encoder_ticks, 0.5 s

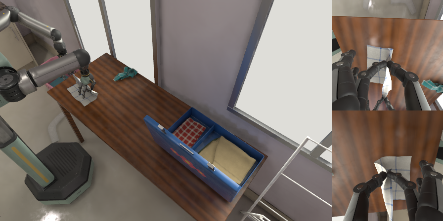R joints 91 12 -125 89 -56 3 -14, 497 -68 101, -3 -1 -100, -100 -2 3, 0, tips 0 -11 145, 23 78 145, 0 5 147, -23 78 145. L joints 86 36 -113 99 -60 -4 -27, 495 162 119, -2 -11 -99, 100 1 -2, 0, tips 0 7 146, 23 -78 145, 0 -8 148, -23 -78 145. Torso joints 851. Base. Camera 11 -1296 1452, 43 41 -80, 69 -72 0
3084,2183,622,3063,1414,2084,1894,0,0,-11,145,23,78,145,0,5,147,-23,78,145,3022,2453,764,3171,1363,2004,1735,0,0,7,146,23,-78,145,0,-8,148,-23,-78,145,851,0,0,2048

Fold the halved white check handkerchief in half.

3058,2171,622,3027,1395,2165,1864,0,0,3,138,23,78,145,0,-16,136,-23,79,145,2988,2426,759,3143,1329,2061,1752,0,0,-10,139,23,-78,145,0,15,136,-23,-78,145,851,0,0,2048
